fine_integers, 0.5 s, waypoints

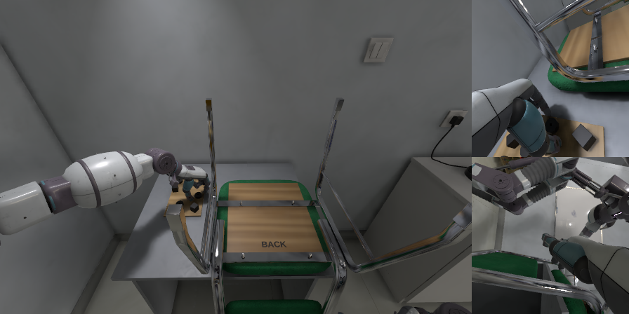R 441 -319 696, 62 69 -37, -61 72 33, 0, tips 83 118 98, 33 101 130, 7 105 137. L 836 166 770, 0 0 -100, -65 76 0, 30, tips 21 -23 153, 22 -93 154, 9 -54 93. Base. Head 0 35. Camera 226 0 1401, 81 0 -58, 0 -100 0
44070,-31927,69628,-4830,19775,7845,0,8290,11795,9833,3314,10108,12953,717,10502,13707,83630,16568,77011,10869,-29469,-14,2963,2141,-2346,15297,2211,-9286,15422,852,-5413,9305,0,0,0,13,6187

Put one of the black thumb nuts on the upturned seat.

44161,-32005,69547,-4958,19721,7878,0,8366,11800,9864,3347,10124,12993,721,10519,13712,83630,16568,77011,10757,-29564,162,1953,2145,-3182,15298,2211,-8586,15421,872,-5480,9290,-62,6,0,9,6192
